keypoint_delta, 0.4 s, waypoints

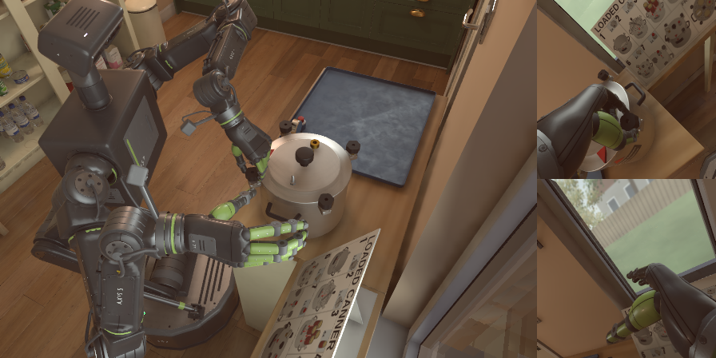R -13 486 346, 76 25 61, 65 -20 -73, 96, tips 15 -12 123, 21 106 124, 4 106 125, -13 107 122, -28 104 102. L -70 703 612, 0 100 1, -79 0 61, 16, tips 17 -25 124, 14 -69 125, 6 -43 68, -10 -40 61, -21 -40 55. Base. Camera 898, -3 77 64, 100 4 0

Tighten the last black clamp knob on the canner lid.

R500500499500500501500500500i500500500r500500500 L500503501526499499475499500t499484496i503517496m500500497r500499497l500499497 B500500500
